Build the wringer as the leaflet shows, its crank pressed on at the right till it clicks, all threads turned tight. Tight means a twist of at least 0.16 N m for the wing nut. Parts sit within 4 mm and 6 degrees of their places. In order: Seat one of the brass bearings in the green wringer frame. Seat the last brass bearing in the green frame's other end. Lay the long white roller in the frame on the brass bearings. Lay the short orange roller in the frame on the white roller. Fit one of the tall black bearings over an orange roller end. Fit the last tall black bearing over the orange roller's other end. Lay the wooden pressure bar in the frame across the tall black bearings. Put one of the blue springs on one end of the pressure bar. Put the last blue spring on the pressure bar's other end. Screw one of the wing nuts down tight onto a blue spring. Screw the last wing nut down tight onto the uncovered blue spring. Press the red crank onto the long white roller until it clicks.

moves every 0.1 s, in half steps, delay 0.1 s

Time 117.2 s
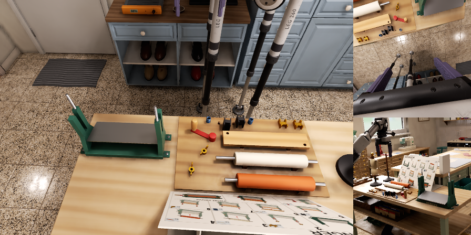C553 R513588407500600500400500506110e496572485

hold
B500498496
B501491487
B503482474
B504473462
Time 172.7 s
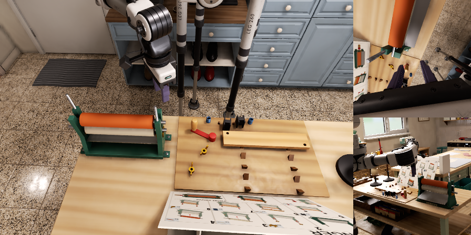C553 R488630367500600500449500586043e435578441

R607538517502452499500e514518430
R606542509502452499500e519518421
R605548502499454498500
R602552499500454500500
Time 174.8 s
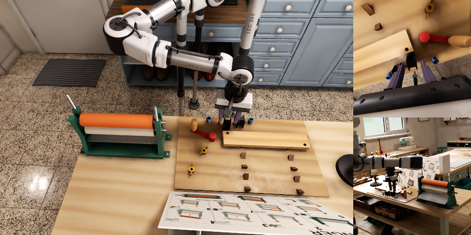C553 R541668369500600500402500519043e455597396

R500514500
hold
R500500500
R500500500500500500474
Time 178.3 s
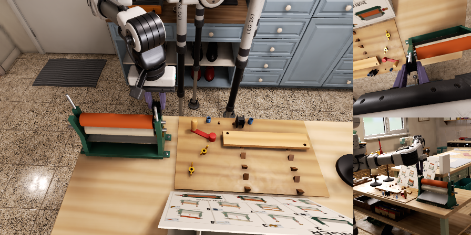C553 R482626351500600500400500506025e438580429

hold
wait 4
R502502499
R502504499
R500508497
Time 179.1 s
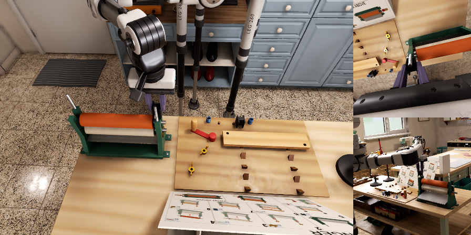C553 R482626351500600500400500506025e438581428

R500510497e498498504
R502512499
R500512500
R500500500
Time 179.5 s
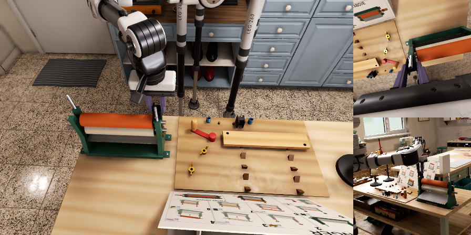C553 R482628350500600500400500506025e438581428

hold
hold
hold
hold
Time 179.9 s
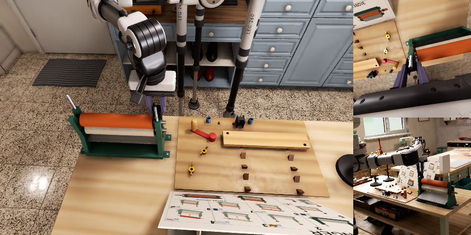C553 R482628350500600500400500506025e438581428

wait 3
R497502500498500501500
R497506500
R497510500
R500512500
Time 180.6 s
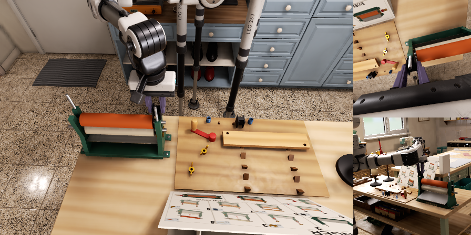C553 R482628350500600500400500506025e438581429

R500512500
R500512500
R500512500
R500512500
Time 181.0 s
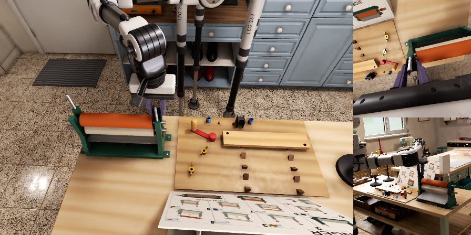C553 R482631350500600500400500506025e438582429

R500512500
R500512500
R500512500
R500510500
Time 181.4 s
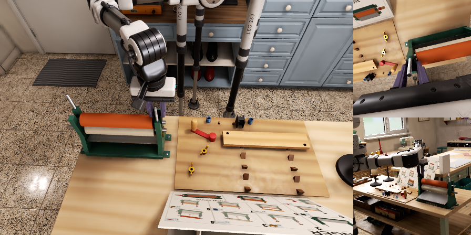C553 R482633350500600500400500506025e438584429

R500510500
R500510500
R500508500
hold
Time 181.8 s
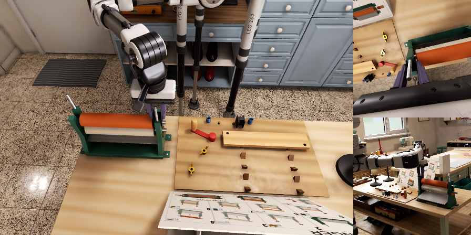C553 R482635350500600500400500506025e437585429

hold
R500500500500500500511
hold
hold
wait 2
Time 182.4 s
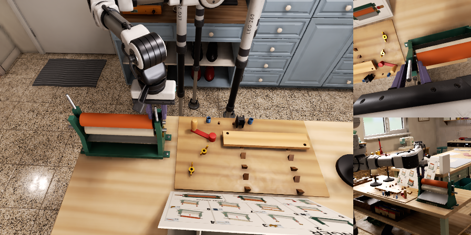C553 R482636350500600500400500506036e437585429

hold
R501484502
R501464502
R500432500e501464502
R504410502500498500507e506446498
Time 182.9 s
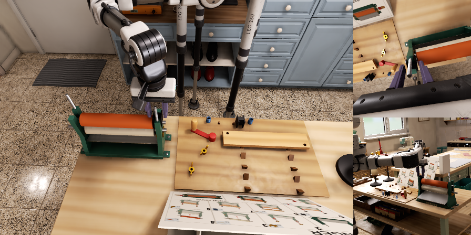C553 R482633350500600500400500506036e438584429

R526414509
R554436517
R582476525
R599508529500498500500
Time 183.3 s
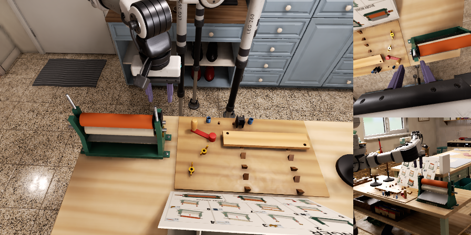C553 R487617352500600499400500505043e439575427

R605530531e514500461
R605538531500498497500e519502455
R603544530502498499500e519502452
R599550529
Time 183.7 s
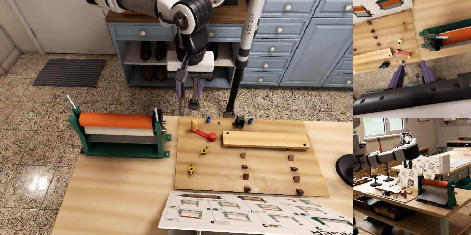C553 R508621358500600499400500504043e442574419

R596556529500498500500
R594562527
R590568528499496498500
R587572525
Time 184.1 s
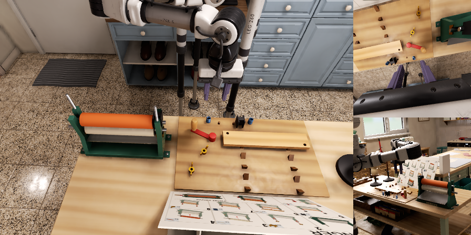C553 R527632364499600500400499503043e448576407

R585576525e546528434
R581578523e552528434
R575580523502498499500
R564580519
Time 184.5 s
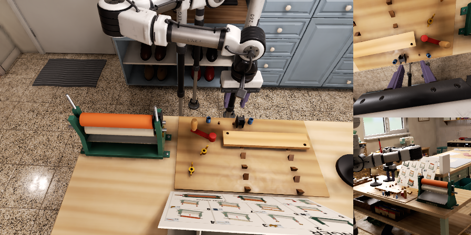C553 R544647370500600500400500501043e457582393

R540566513
R519548507
R506524500
hold
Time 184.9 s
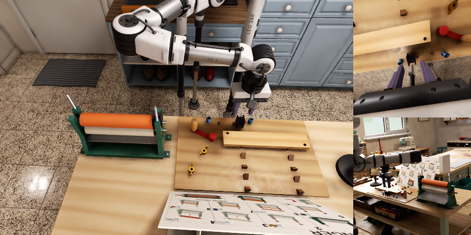C553 R553661373500600500400500500043e465590386

R500500500
hold
hold
hold
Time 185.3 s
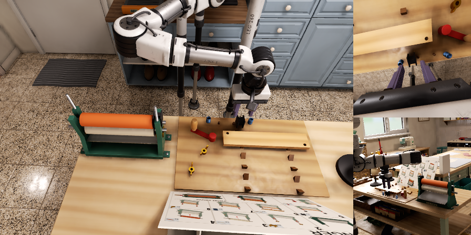C553 R554662373501600500400501500043e465591386

R499508498
R499520498498498501500
R500534500e505510496
R502540499e505514496
R500536500e507514496
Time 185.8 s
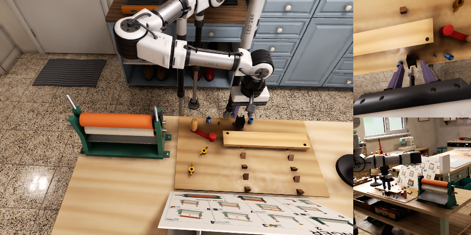C553 R554665373500600500400500500043e465593385

R500526500
R500514500
hold
hold
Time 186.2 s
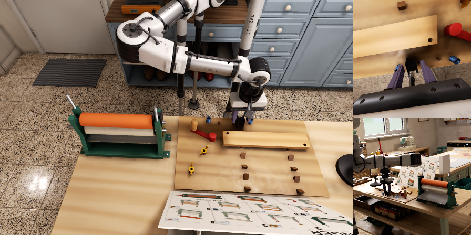C553 R554671372500600500400500500043e466595385

R500500500500500500474
hold
hold
hold
hold
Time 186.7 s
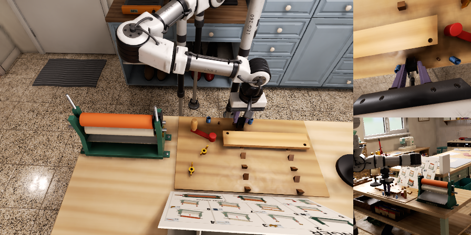C553 R554671372500600500400500500025e466595385

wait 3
R500484500
R498464501
R490434498
R479412497
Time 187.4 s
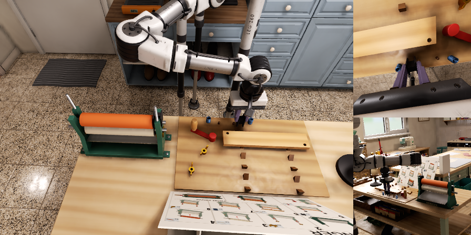C553 R553668372500600500400500500025e465594385

R459402493e466442534
R443406491e454442550
R429412487501502502500
R422418486
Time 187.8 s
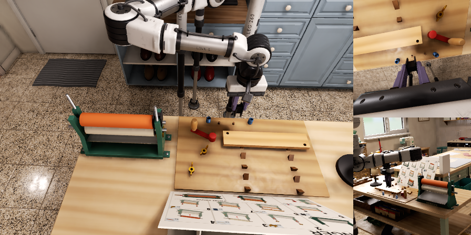C553 R546650371500600499400500500025e458583392

R415422484500502500500
R410430485
R405436484e457478579
R401444483501502502500e463478577
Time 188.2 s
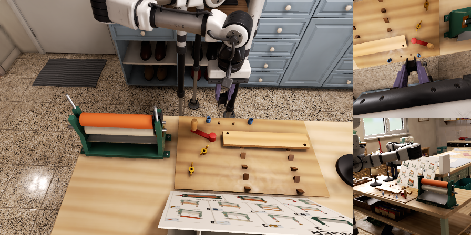C553 R530634368500600499400500501025e448577407

R397452481
R395460482
R394470481
R391478480500502500500e480502562
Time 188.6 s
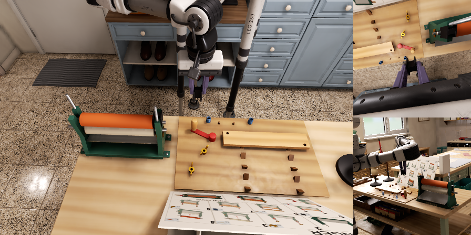C553 R509623364500600500400500502025e441575423

R388486480
R387492481
R388498480501502502500
R388500480e492508533
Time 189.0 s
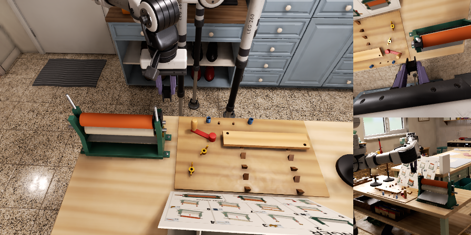C553 R487620360501600500400501502025e437577434

R390500479e495496528
R388500480498502501500e499472530
R388498480e501472520
R388498480e501488510
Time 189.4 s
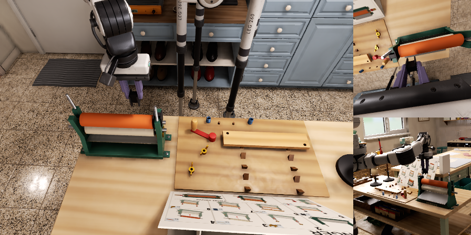C553 R464620356500600500400500504025e436576440

R390500479500502500500e500502497
R388502480e501504489
R388500480e501506480
R392502482e503504479
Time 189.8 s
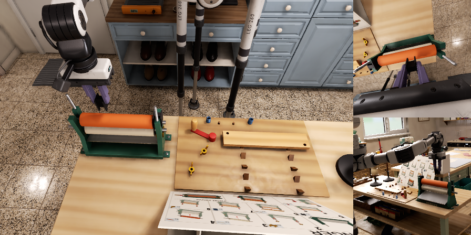C553 R441619351501600500400501505025e436575441

R401514493500502503500e501506483
R416526504e499512496
R449532515e496514511
R480530520500500500500e495516515
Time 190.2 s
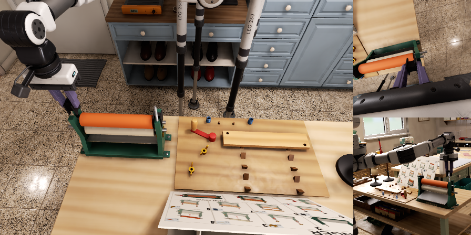C553 R420622350500600500400500506025e436576438

R499518514
hold
R500500500
hold
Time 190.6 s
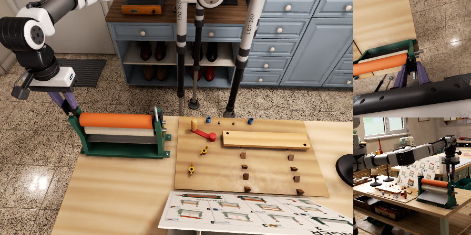C553 R418626353500600500400500506025e435579441

hold
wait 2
R500502500
R500504500
R498506501
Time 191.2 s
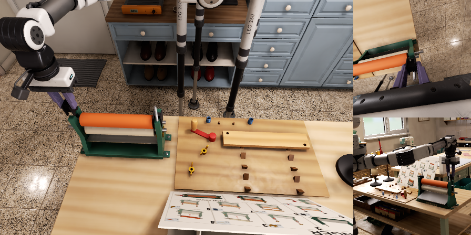C553 R417626353500600500400500506025e435579440

R497508500498500501500
R497512500
R498512501
R500512500
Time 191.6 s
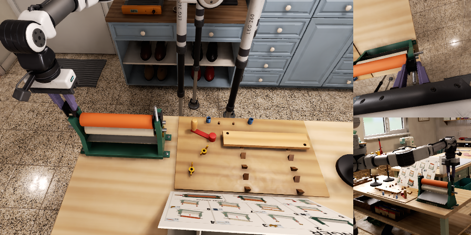C553 R417628353499600499400499506025e435580441

R500510500
R500512500
R500512500
R500512500
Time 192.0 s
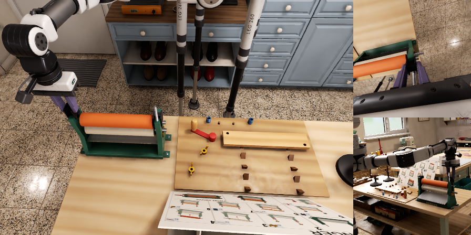C553 R417630353499600499400499506025e435581441

R500512500
R500512500
R500510500
R499510498
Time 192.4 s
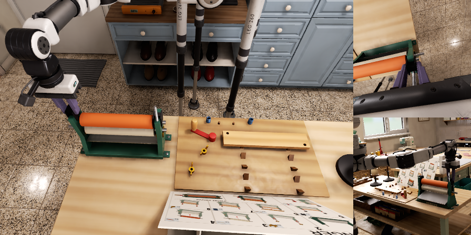C553 R417633353499600499400499506025e435582441

R499512498
R502512499
R502510499
R502508499
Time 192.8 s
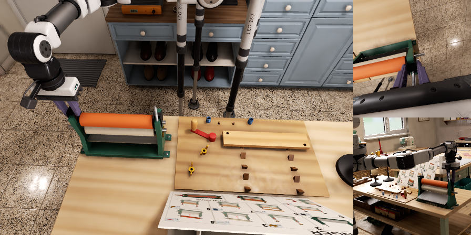C553 R417635353499600500400499506025e435584441

R499506498
R499504498
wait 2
R500502497500500500511
hold
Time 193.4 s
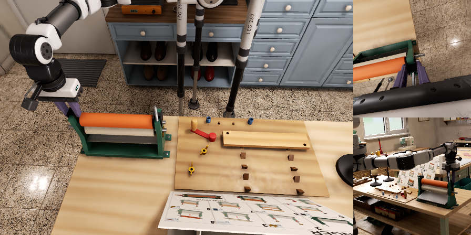C553 R417636353499600500400499506025e435584441

hold
hold
hold
hold
hold
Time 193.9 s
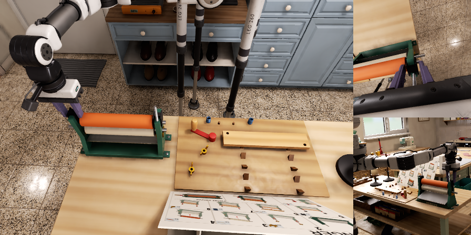C553 R417636352499600500400499506036e435585441

hold
R501482502e501484504
R501460502e502474499
R500428500e504462499
R504408502500502500537e506454495
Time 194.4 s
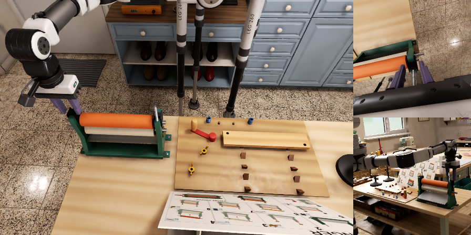C553 R417631353499600500400499506036e435582441

R528410505500508500500e506452500
R560430509500516500500e505462515
R588466514500524500500e501476523
R605496518500530500500e498492525
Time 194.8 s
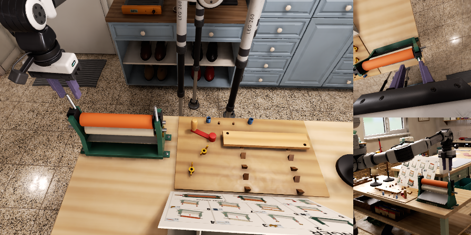C553 R425615354499600499401499513038e436573442

R615512517500534497500e498498523
R617516516500534497500e499498514
R617518516500534500500e501494504
R618520515500534500500e500498497
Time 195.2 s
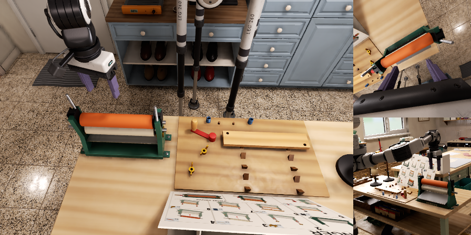C553 R448617358500600500407500536073e436572446

R618522512500534497500e502496487
R617524510500534497500e505492478
R617526507499534498500e507490468
R616528506499532498500e507492459
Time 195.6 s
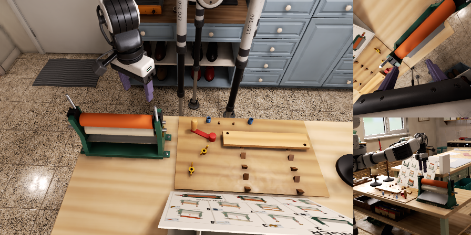C553 R472622360499600500418500557073e436570444

R616528503500532497500e509492450
R616530503502534499500e515490437
R616532500502534499500e520492428
R614534497499534498500e524492424
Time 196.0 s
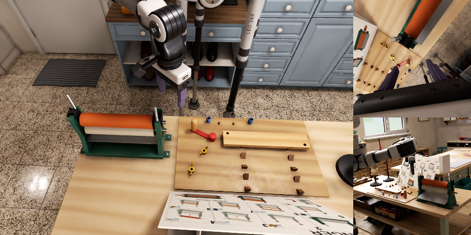C553 R495627361500600500433500574073e439568434

R612538496499532498500e532496414
R613538493499532498500e538496409
R613540490499532498500e547500404
R613542490499534498500e554504403
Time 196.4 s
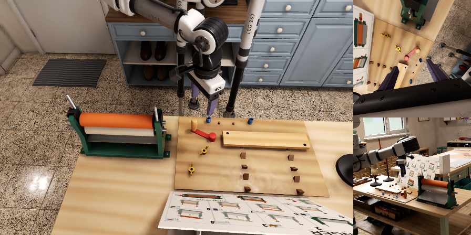C553 R518635361500600500452500588073e445566417

R611544489500532500500e564508400
R609546486502532499500e570514403
R608546484500532497500
R608548484499532498500
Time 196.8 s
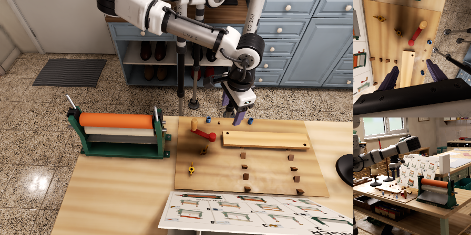C553 R541644358500600500473500596073e458568396

R606548483499532498500
R602548484499530498500e585524430
R573538487499522498500
R544524493500512500500
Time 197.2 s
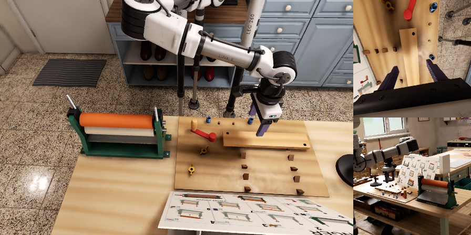C553 R561654355500600500494500600073e475573380

R526518496500508500500
R526520499e537482484
R527522501500504500500e566402491
R526516496500506500500e589360500
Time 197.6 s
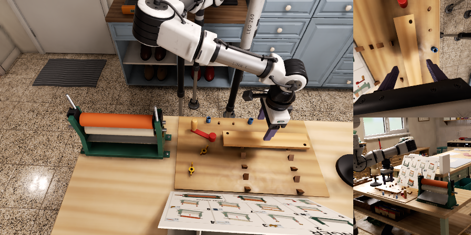C553 R568659354500600500499500600073e483574375

R522512492499508498500e586386505
R520520493499508498500e571436503
R516530497e564464498
R511526498500502500500e546478498
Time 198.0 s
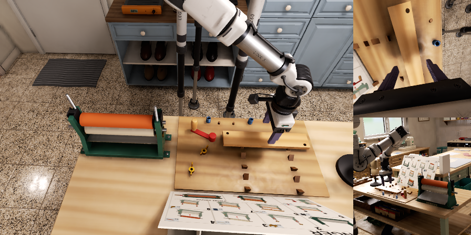C553 R572662353500600500505500600073e499553375

R504514499e523490499
hold
hold
hold
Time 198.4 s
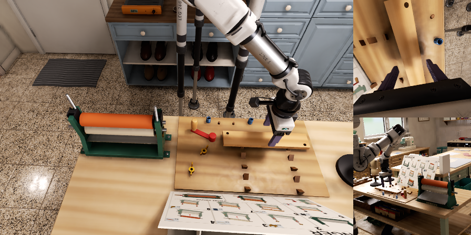C553 R573665353500600500505500600073e506550374

hold
R498510501500502500500e507498499
R496522501e517496498
R496536501e529496497
R494544500e537498494
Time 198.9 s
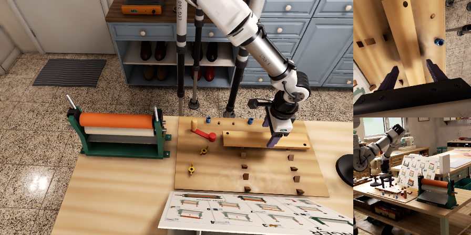C553 R572668353500600500506500600073e507550374

R497540500e536500493
R499530498e527502495
R500516500e516502497
hold
